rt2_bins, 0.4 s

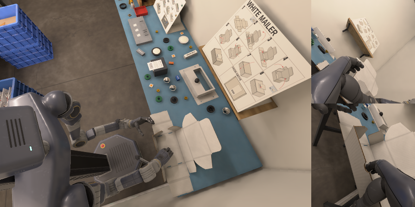R 431 -188 817, 7 -17 -98, 85 53 -3, 96, tips 15 -12 123, 21 103 125, 4 107 125, -13 107 122, -28 104 102. L 411 16 882, 30 -89 34, -84 -41 -34, 83, tips 15 2 125, 21 -96 126, 4 -96 125, -12 -97 122, -28 -97 106. Base. Camera 399 -208 1824, 13 36 -93, 92 -40 -2

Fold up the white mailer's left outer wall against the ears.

0 128 128 128 128 128 128 24 128 128 128 129 128 129 128 128 128 128 128 128 128 128 128 112 148 93 120 185 124 34 128 128 128 128 128 128 128 128 128 128 128 128 128 128 128 128 128 128
